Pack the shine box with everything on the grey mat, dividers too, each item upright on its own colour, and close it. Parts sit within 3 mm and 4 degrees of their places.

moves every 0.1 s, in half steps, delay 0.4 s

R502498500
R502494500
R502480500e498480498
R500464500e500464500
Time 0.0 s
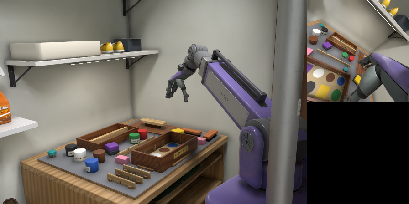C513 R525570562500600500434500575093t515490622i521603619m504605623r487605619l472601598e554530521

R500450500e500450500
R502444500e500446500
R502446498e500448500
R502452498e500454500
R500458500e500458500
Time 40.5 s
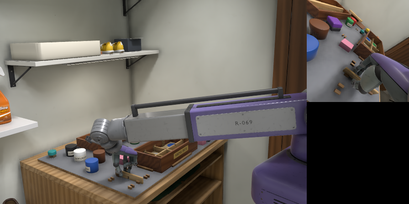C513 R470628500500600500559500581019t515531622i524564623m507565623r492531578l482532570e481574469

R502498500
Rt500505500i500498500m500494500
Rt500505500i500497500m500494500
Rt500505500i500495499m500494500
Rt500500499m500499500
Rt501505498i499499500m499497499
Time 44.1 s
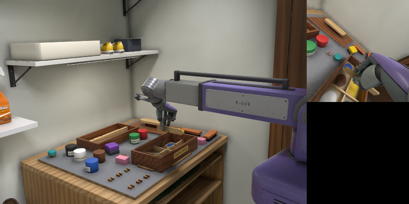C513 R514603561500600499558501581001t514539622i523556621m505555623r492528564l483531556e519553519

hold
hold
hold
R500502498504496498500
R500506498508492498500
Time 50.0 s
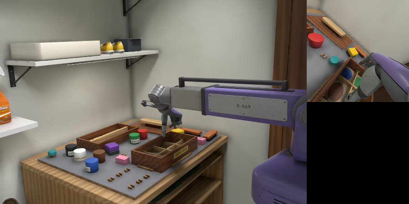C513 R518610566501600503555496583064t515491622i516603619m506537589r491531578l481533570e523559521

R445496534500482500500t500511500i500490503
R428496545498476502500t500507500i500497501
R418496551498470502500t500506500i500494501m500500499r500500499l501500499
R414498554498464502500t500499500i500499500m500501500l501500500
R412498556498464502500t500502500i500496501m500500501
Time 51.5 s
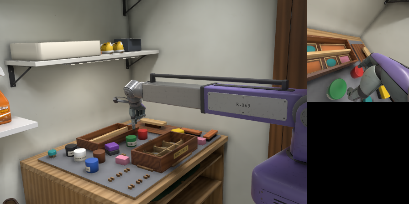C513 R474609593500600500504500600040t515507622i516588622m506536587r491531578l482532570e494557547

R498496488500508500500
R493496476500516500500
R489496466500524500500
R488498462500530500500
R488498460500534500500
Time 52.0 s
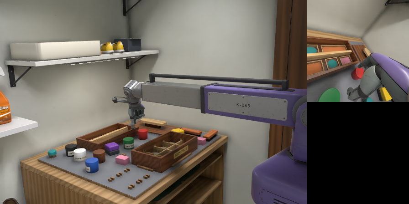C513 R473609593500600500505500600040t515507622i516588622m506536587r491531578l482532570e494558546

R486498459500536498500
R488498462500530498500
R491500468500524500500
R495500480
R500498492498504500500
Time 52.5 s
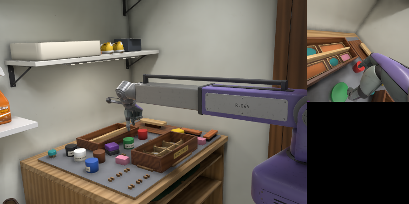C513 R470608584500600501529500596040t515507622i516588622m506536587r491531578l482532570e484558539

hold
hold
R502498500500500500500
hold
hold
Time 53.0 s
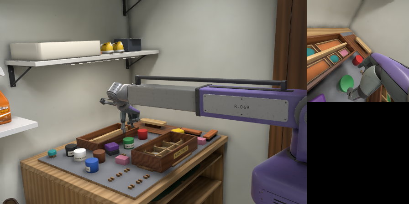C513 R468609578500600500542500591040t515507622i516588622m506536587r491531578l482532570e480558536

R500516496
R500536492
R500552492
R502550496
R502542498
R502528498
R502514500
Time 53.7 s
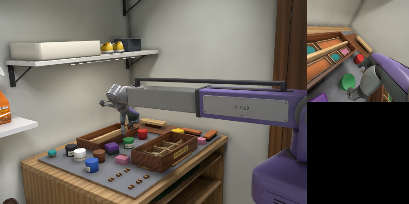C513 R468614577500600500542500591040t515507622i516588622m506536587r491531578l482532570e479563535

hold
hold
hold
Rt500499500i500499500
Rt500502500i500495501
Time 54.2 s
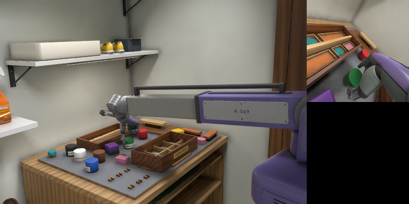C513 R467622577500600500542500591040t515507622i516588622m506536587r491531578l482532570e479570535

Rt500506500i500492501
Rt499509500i499490501
Rt500509500i500489500
Rt500507500i500492500
Rt500497500i500503500m500500499
Rt500502499i500499500m500499496r500499497l501499498
R502494498t501506499i501493500m500498496r500499496l501499496
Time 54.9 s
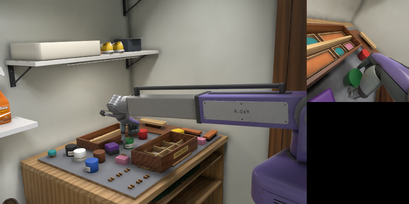C513 R467622577500600500542500591030t515513622i515579623m506536587r491531578l482532570e479570535

R504480498500502500500t501510498i501489499m500498496r500499496l502499496
R508462498500504500500t501510498i501489499m500498496r500499496l502500496
R530444495500514500500t500510498m500498496r500499496l502500496
R556432492500524500500t501516497i501485498m500499496r500499496l501499496
R580434487500532500500m500499496r500499496l501499496
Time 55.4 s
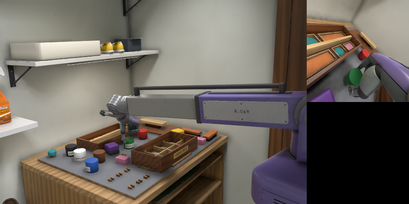C513 R467622577500600500542500591027t515515622i516577623m506535584r491530575l482532567e479568535

R589444484500536500500m500499496r500499496l500499496
R593456484500538500500t500515498m500499496r500499496
R593464484500538500500m500499496r500499496l500500498
R591470482500538500500m500499496r500500496l500501498
R591472482500540498500
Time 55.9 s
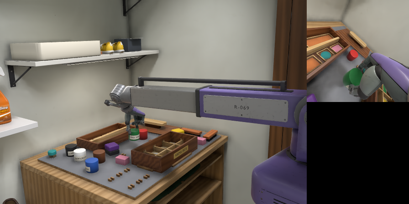C513 R479608575500600500558500582024t515515622i515576623m506533578r492529571l484530561e487556534

R593476484500540498500m500500497r500500497
R593478484498538498500
R597482484498538500500t502515497m500501498r500500497
R597488482500540500500
R603498480500540498500
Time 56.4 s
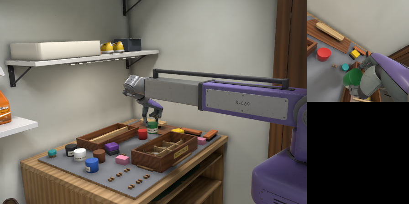C513 R502600571500600501582500558024t514515622i515576623m507532573r492528566l483531557e502550534

R601508480500536498500
R581522485498530498500
R554532490498522500500
R526524497
hold
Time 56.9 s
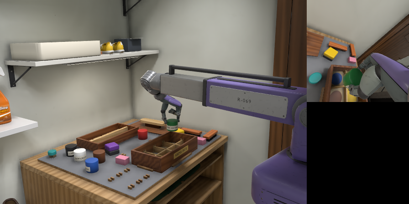C513 R526598566500600501596500527024t515515622i515576623m507533570r492528564l483531556e520549536

hold
R502498498500500498500
hold
hold
hold
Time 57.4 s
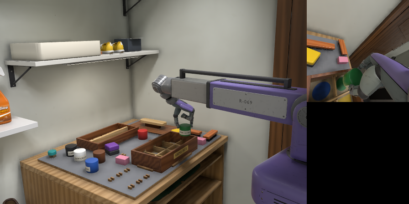C513 R536603564500600500599500515024t515515622i515576623m507533570r492528564l483531556e525553537

R502516500
R500536500
R500546498
R502544498
R502538498
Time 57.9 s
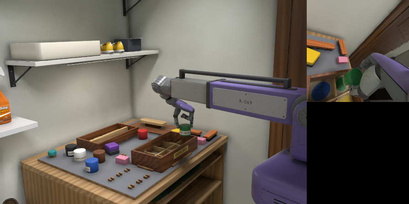C513 R536603564501600500599499515024t515515622i515576623m507533570r492528564l483531556e525554537

R502530500500500502500
R502524500
R504522500
R504518500
R506516500
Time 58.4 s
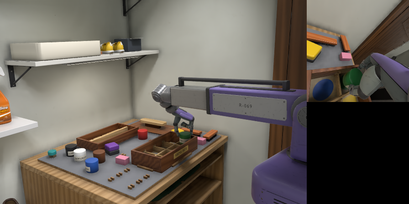C513 R535614564501600500599499515024t515515622i515576623m507533570r492528564l483531556e524563537

R504508500
hold
hold
R502500498t500508499i501492500r500500499
Rt500499500i500499500r500500501l500500501
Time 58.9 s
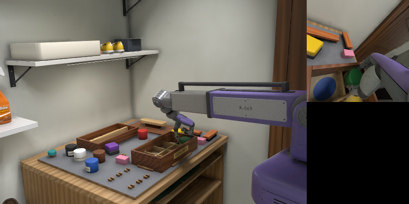C513 R536620564500600500599500515024t515515622i515576623m507533570r492528564l483531556e525567537

Ri500501500r499500500l500500499
Rt500499500r500500499l500500499
Rt500499500r500500499l501500500
Rt500499500i500501500l500500501
Rt500495500i500504500l500500501
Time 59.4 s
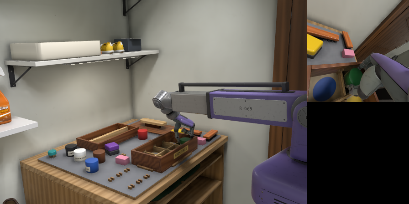C513 R536620564500600500599500515026t515514622i515578623m507533570r492528565l483531556e525567537

Rt500496500
Rt500498500i500505500
hold
R502498500t500501500
R500498500
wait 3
R502482500
